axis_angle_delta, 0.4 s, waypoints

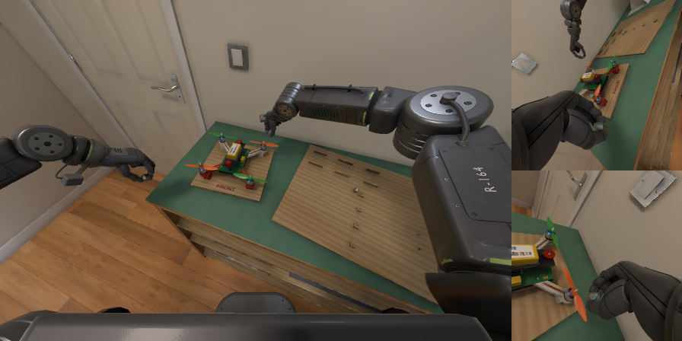R 663 -55 153, -1 0 -100, 96 28 -1, 10, tips 13 28 104, 20 51 105, 6 50 105, -8 36 47, -18 35 43. L 431 322 173, 0 0 -100, -64 77 0, 9, tips 12 -28 104, 20 -50 105, 6 -50 105, -8 -36 47, -18 -35 43. Base. Head 0 50. Camera 131 2 562, 64 0 -77, 0 -100 0

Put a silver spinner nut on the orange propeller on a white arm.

right position: 1.9 2.3 -2.8; rotation: -0.05 -0.12 0.99 2.9; gripper: 0.0; thumb: 0.1 1.1 -0.3; index: -0.1 -0.5 -0.1; middle: 0.0 -0.5 -0.1; ring: 0.0 0.0 0.0; little: 0.0 0.0 0.0
left gripper: 0.0; thumb: 0.2 -0.8 -0.2; index: -0.1 0.4 -0.1; middle: 0.0 0.4 -0.2; ring: 0.0 0.0 0.0; little: 0.0 0.0 0.0
base: 0.0 0.0 0.0
